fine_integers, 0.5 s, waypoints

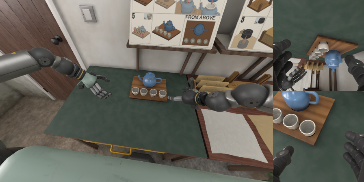R 506 -189 907, 61 31 -73, 45 -89 0, 94, tips 0 -56 145, 23 56 146, 0 56 147, -23 56 147. L 497 240 923, 18 -63 -75, 96 27 1, 100, tips 0 60 145, 23 -58 147, 0 -58 146, -23 -58 146. Base. Camera 129 10 1381, 62 8 -78, 13 -99 0
50564,-18855,90655,-26944,-6404,-10741,9440,0,-5639,14511,2303,5556,14620,0,5571,14662,-2303,5591,14652,49674,24012,92315,15230,19943,-5644,9960,0,5960,14500,2303,-5782,14659,0,-5771,14648,-2303,-5779,14633,0,0,0

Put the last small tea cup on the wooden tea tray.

49424,-21281,92034,-27582,-5447,-10578,10000,0,-5970,14499,2303,5693,14606,0,5804,14658,-2303,5736,14635,49677,24018,92312,15231,19946,-5641,9998,0,5999,14492,2303,-5758,14651,0,-5751,14639,-2303,-5754,14625,-11,-2,-1
